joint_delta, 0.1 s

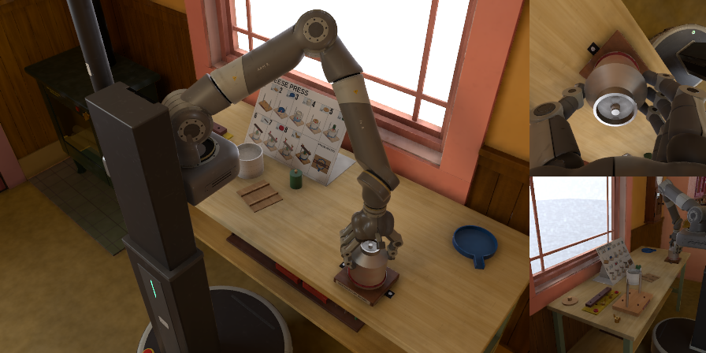R joints 28 59 -42 110 -103 -46 -54, 290 -441 114, 0 0 -100, -69 72 0, 97, tips 0 -64 176, 30 49 178, 0 56 178, -30 49 178. Torso joints 886. Base. Camera -569 -915 1219, 54 55 -64, 68 -73 -5

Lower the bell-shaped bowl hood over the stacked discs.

R500498500502502501496503t500498500i500502500m500502500r500502500 B500500500
